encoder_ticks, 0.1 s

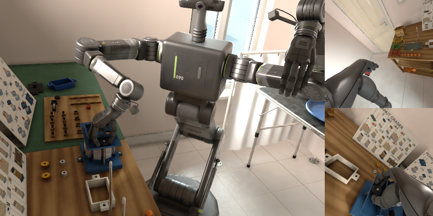R joints 100 31 -103 104 61 -96 118, 514 -163 133, 0 0 -100, 71 -71 0, 31, tips 15 24 124, 24 70 125, 7 70 125, -10 41 66, -21 39 59. L joints 111 62 -48 91 81 -115 24, 420 397 477, 0 0 -100, -100 0 0, 96, tips 15 12 123, 21 -106 124, 4 -106 125, -13 -107 122, -28 -104 102. Torso joints 275. Base. Camera 1345 381 816, -82 -32 -47, -40 91 8
3188,2403,871,3226,2741,951,3388,31,15,24,124,24,70,125,7,70,125,-10,41,66,-21,39,59,3309,2750,1504,3087,2965,740,2322,96,15,12,123,21,-106,124,4,-106,125,-13,-107,122,-28,-104,102,275,0,0,2048

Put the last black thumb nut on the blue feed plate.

3189,2403,871,3226,2741,951,3388,40,15,19,124,24,75,125,7,74,126,-10,41,66,-21,39,59,3309,2750,1504,3087,2965,740,2322,96,15,12,123,21,-106,124,4,-106,125,-13,-107,122,-28,-104,102,275,0,0,2048
